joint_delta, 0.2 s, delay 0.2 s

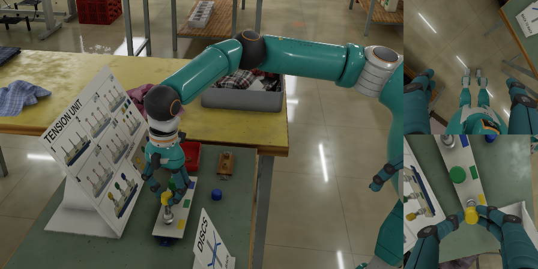R joints 112 72 -88 65 103 -84 -99, 619 -388 114, 0 -1 -100, -45 89 -1, 19, tips 0 -19 145, 12 17 146, -12 17 146. L joints 133 56 -71 104 -65 99 -9, 435 63 284, 0 0 -100, 0 -100 0, 126, tips 0 75 145, 12 -74 147, -12 -74 147. Torso joints 384. Camera 1033 243 734, -54 -66 -52, -77 63 0

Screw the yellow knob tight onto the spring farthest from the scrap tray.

R486497502502496514502485t500513495i500490496m500490496
